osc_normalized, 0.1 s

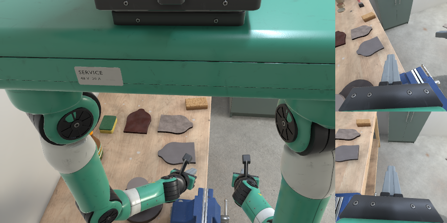R 323 -182 1033, 77 -10 -63, -13 -99 1, 0. L 312 0 1032, 73 -26 -63, -34 -94 0, 0. Base. Camera -343 -30 1954, 72 12 -69, 11 -99 -5

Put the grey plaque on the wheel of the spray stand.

[0.000, 0.000, 0.000, 0.000, 0.000, 0.000, 1.00, 0.000, 0.000, 0.000, 0.000, 0.000, 0.000, 1.00, 0.012, -0.049, 0.038]
